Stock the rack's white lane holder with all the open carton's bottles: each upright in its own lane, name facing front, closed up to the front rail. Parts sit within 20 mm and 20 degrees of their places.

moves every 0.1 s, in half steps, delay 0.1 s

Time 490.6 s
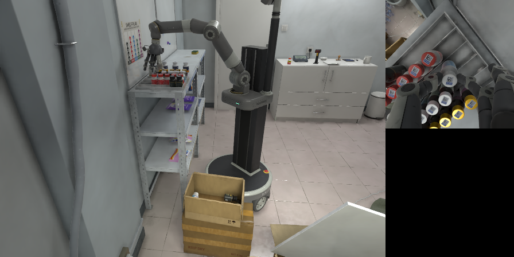C527 R429596671490599488437503578029t500473675i530596676m500525678r470608671e530532650

R499506488510500499500
hold
R500502500
hold
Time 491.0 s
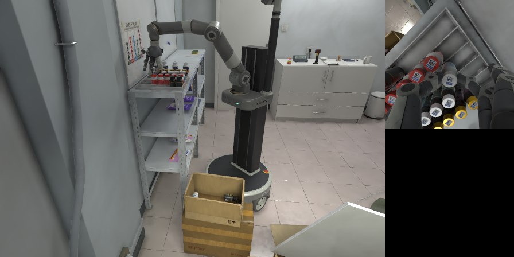C527 R429597668491600497437496578029t500473675i530596676m500525678r470608671e530532645

hold
R500502500t500505499i500499500m500491498r500500499
Rt500502499m500497499
Rt500499500i500501500m500501500r500501500
Rt500498500i500501500m500502500
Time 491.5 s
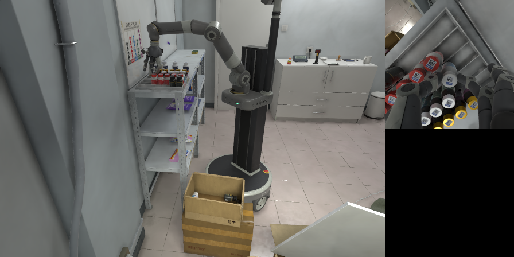C527 R429597668491600497437497578030t500472675i530595676m500526678r470604673e530532645

Rt500497500m500503500
Rt500496500m500503500
Rt500497500r500500501
Ri500513493m500502500r500508495
Rt500498500i500517490r500512491
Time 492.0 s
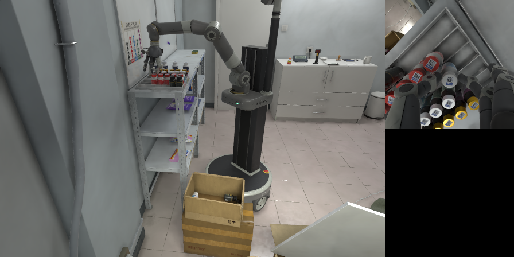C527 R429598668491600497437497578037t500469676i530596676m500529678r470608670e530532645

R500498500502494500500i500518489m500501500r500507495
R500498500506486500500i500516489m500502500r500505496
R502498500508480501500t500499500i500512490r500505496
R502500500508476499500t500499500i500508493r500505496
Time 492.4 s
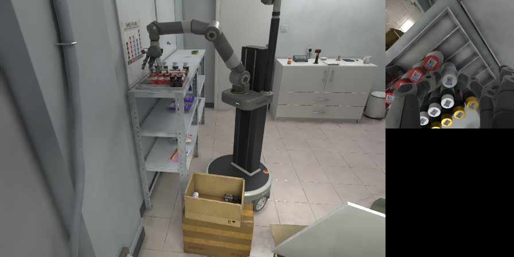C527 R428597668491600499433495575040t500467676i530616664m500531678r470615665e531532645

R502500502508474499500t500499500i500503497
R500500500508476499500i500503497r500505495
R502498500508480501500i500503497r500505495
R500498500506486500500
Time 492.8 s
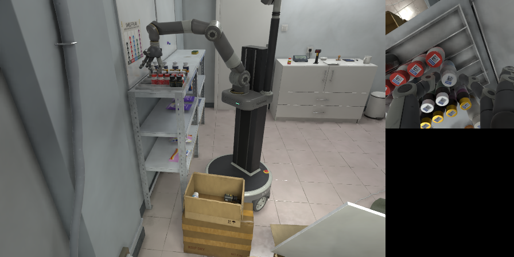C527 R429597668492600503421491560042t500466676i530619662m500532678r470620661e531532645

Ri500503497r500503497
R500500500500498500500i500507494
Rr500503497
Rr500503497
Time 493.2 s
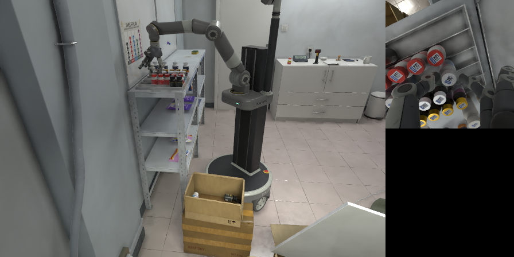C527 R429597668491599505417490555042t500466676i530618663m500532678r470618663e532531645

Rt500504500m500496500r500507494
Rm500495500r500508493
Rt500504500m500495500
Rt500504500m500495500
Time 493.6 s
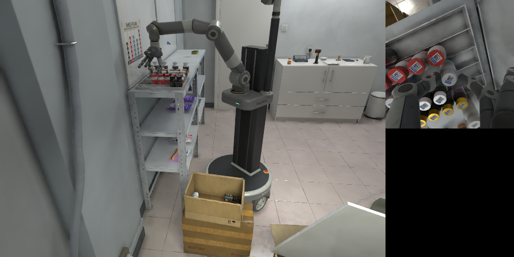C527 R429597668491599505417490555037t500468676i530625657m500529678r470620661e532531645

Rt500504500m500495500
Rt500501500m500495500
Rt500501500i500499500m500497499r500502498
Rt500502499i500497503m500496498r500499500
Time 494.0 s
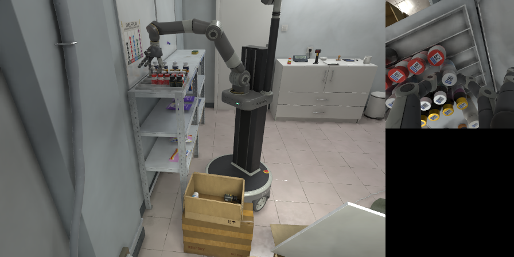C527 R429597668491599505417490555031t500471676i530625657m500525679r470622660e532531645

R502498500t500504499i500495504m500495498r500498502
R516496497500508500500i500497503r500498502
R530494496500516500500i500497502
R543494493500520500500i500495504r500499500
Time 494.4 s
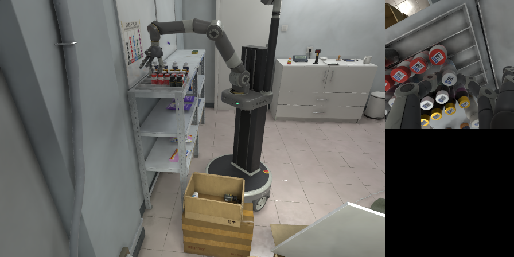C527 R431597668491599505419490558031t500471676i530619662m500525678r470618663e533530645

R549498494500524498500
R553500494500526498500i500495503r500499501
R553498494500526498500i500498502r500495504
R553498494502526500500i500498501
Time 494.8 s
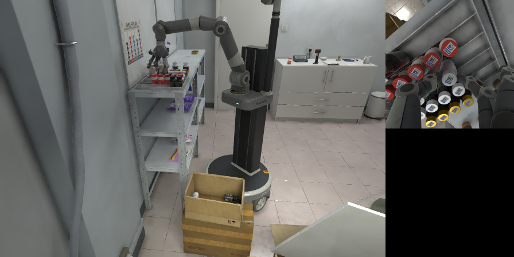C527 R442596666492599507431490572031t500471676i530613666m500525678r470617663e543526645

R549500492502524500500i500498501r500499501
R539502493500520498500i500502498r500501499
R528504496500514498500
R514504497500508498500r500502499
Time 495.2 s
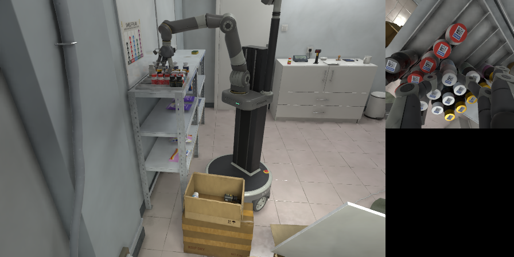C527 R451596665493599508443489582031t500471676i530608670m500525678r470614666e553521648

Rr500499500
hold
hold
Ri500505496r500498502
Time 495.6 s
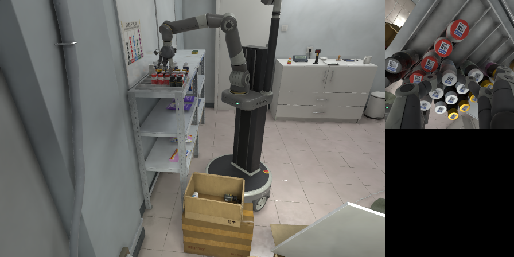C527 R453597665494599509446490584030t500471676i530612668m500525678r470613666e555521648

Rt500503499i500504497m500497499r500498501
R500500500t500501500i500501499m500499500r500499500
Rt500499500i500501500m500501500r500501499
Rt500497500m500502500
Rt500496500i500502499m500503500
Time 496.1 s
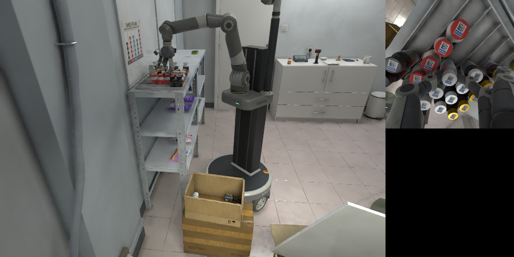C527 R453597665494599509446490584032t500471676i530610669m500526678r470611667e554521648

Ri500500501
Rt500499500i500502499m500503500r500501499
Ri500507495r500506496
R500496500i500508494r500509493
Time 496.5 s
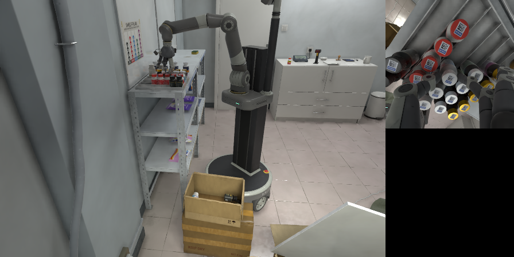C527 R453597665494599509446490584038t500467676i530612667m500529678r470613666e555521648

R500472500i500510492r500509493
R504450494i500505495r500506495e506498500
R519448467496496498500i500505495e518494503
R535462435494490496500i500504496e531490513
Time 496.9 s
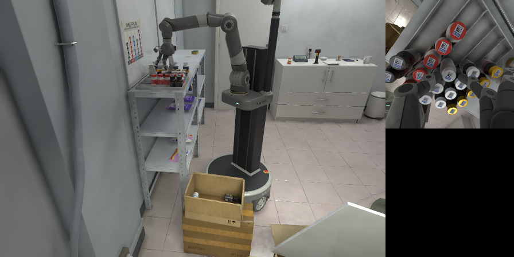C527 R453591665494599509446490584039t500467676i530621661m500530678r470623659e555521648

R550480408492488495500i500503497r500501499e541488519
R559494394491488493500
R563500391489486493500
R563502391489486493500i500503497
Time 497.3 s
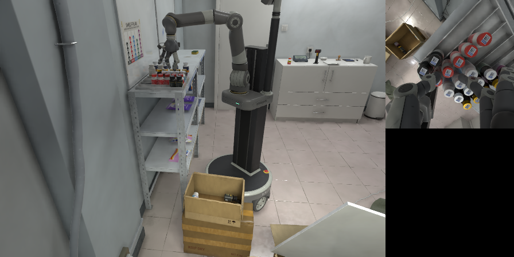C527 R463586646497600503440496580039t500467676i530618663m500530678r470624657e564518653

R565502391489486493500
R565504389489486493500
R565504389488486495500
R563508391486486495500i500506495
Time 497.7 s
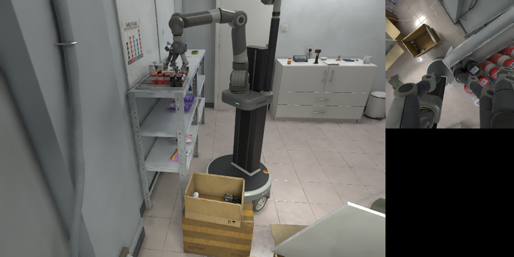C527 R476586625500600496432503573039t500467676i530616665m500530678r470625657e570516658

R561520392486486495500
R559536394486486495500
R556552398486484495500i500505496
R554564406486486497500i500505496
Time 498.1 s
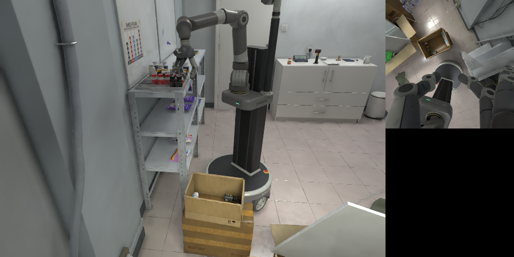C527 R489590601505599487425512565039t500467676i530618663m500530678r470625657e572516658

R547578413484486497500i500505496
R542590421482486497500i500504496
R533604434480488498500i500503497
R528612448478488500500
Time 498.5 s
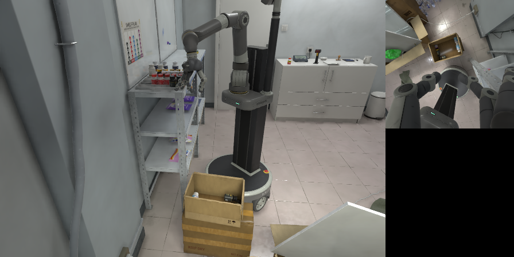C527 R501605580510597479418520554039t500467676i530622659m500530678r470625657e571517652

R523618462476488500500
R519622467474488500500e482514446
R517624469474490500500
R517624469474490502500
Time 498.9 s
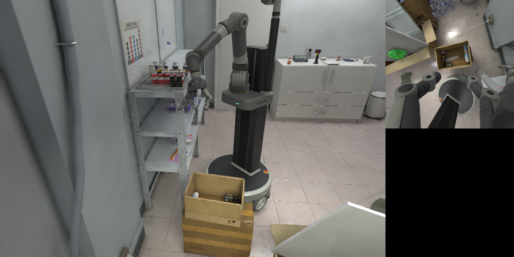C527 R508633567515592463413530540039t500467676i530625657m500530678r470625657e568519642

R514624471476492504500
R514626471480492504500
R517626469484490503500
R519624467488490503500e440566419
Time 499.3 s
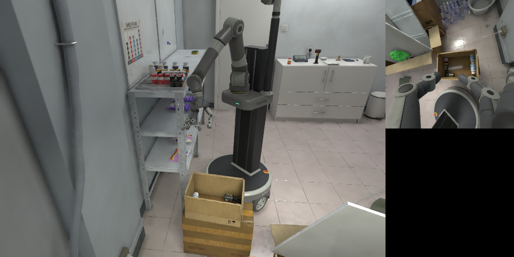C527 R513660560518585450410535527039t500467676i530625657m500530678r470625657e558527626

R518624469492492503500e446572419
R518624469494492504500e448580424
R519624467496492504500
R519624467496490504500
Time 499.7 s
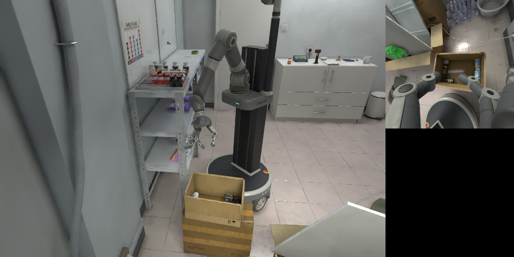C527 R518686552522582446408535517039t500467676i530625657m500530678r470625657e545543609

R519624467496490504500
R518624469496492504500
R516622473496492504500
R512618479498494504500
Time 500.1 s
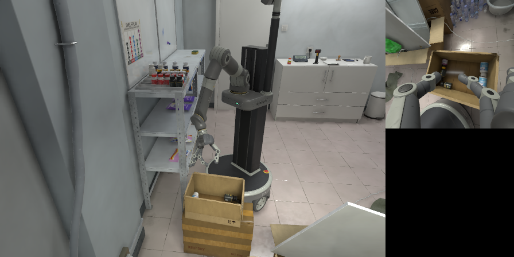C527 R523713544525580446407535508039t500467676i530625657m500530678r470625657e536565595

R505610486498498504500e487598461
R500600494
R498592500500500502500
R498590502
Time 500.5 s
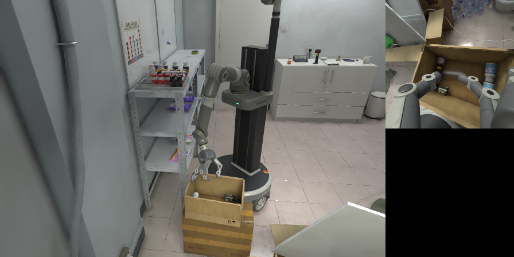C527 R525737540526580446406533504039t500467676i530625657m500530678r470625657e532586586

R496590504
R494586506
R479566506
R471544510
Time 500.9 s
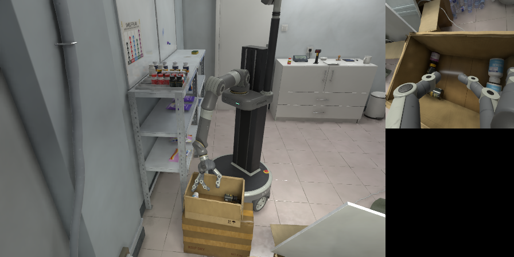C527 R524756540526580446406534504039t500467676i530625657m500530678r470625657e529605584

R477522508
hold
hold
hold
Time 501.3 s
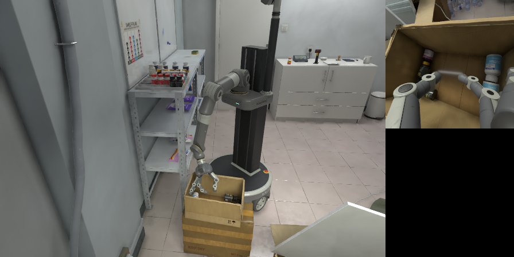C527 R520762542526580446406533504039t500467676i530625657m500530678r470625657e527611586

R500526500
R500548500
R500550502
R500538500
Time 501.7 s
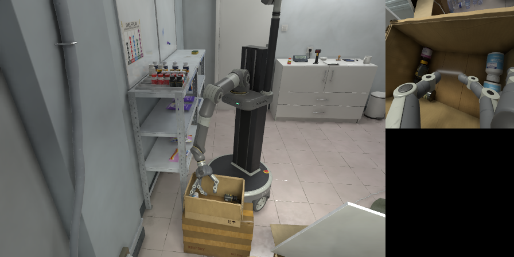C527 R520768542526580446406533504039t500467676i530625657m500530678r470625657e526617586

R506528498
R514520497
R529510494
R543504491
